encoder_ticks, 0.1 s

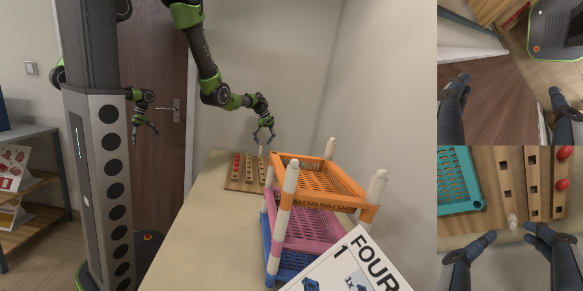R joints 1 25 66 -36 -72 -114, 650 -292 120, 0 0 -100, -47 88 0, 44, tips 0 -31 145, 12 30 146, -12 30 146. L joints -6 -39 125 0 -109 0, 208 207 92, 29 -3 -96, -95 9 -29, 126, tips 0 75 145, 12 -74 147, -12 -74 147. Torso joints 741. Base. Camera -393 -796 437, 75 59 -31, 64 -76 8
2060,2332,2795,1640,1227,755,44,0,-31,145,12,30,146,-12,30,146,1982,1600,3472,2050,811,2050,126,0,75,145,12,-74,147,-12,-74,147,741,0,0,2048

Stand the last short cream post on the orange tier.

2060,2333,2785,1638,1234,760,42,0,-29,145,12,29,146,-12,28,146,1982,1600,3472,2050,811,2050,126,0,75,145,12,-74,147,-12,-74,147,741,0,0,2048
